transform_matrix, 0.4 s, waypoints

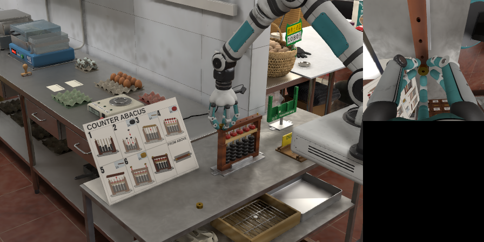R 619 62 207, 0 0 -100, -55 84 0, 32, tips 0 -24 146, 23 -7 147, 14 20 146, -14 20 146, -23 -8 147. Base. Camera -635 1212 987, 73 -55 -41, -61 -79 0
matrix: -0.838 -0.545 -0.002 0.619 -0.545 0.838 -0.004 0.062 0.004 -0.002 -1.000 0.207; gripper: 0.032; thumb: 0.000 -0.024 0.146; index: 0.023 -0.007 0.147; middle: 0.014 0.020 0.146; ring: -0.014 0.020 0.146; little: -0.023 -0.008 0.147
base: 0.000 0.000 0.000

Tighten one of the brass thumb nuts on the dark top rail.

matrix: -0.170 -0.985 -0.001 0.619 -0.985 0.170 -0.003 0.061 0.003 0.001 -1.000 0.207; gripper: 0.024; thumb: 0.000 -0.020 0.146; index: 0.018 -0.006 0.147; middle: 0.012 0.017 0.146; ring: -0.011 0.016 0.146; little: -0.018 -0.006 0.147
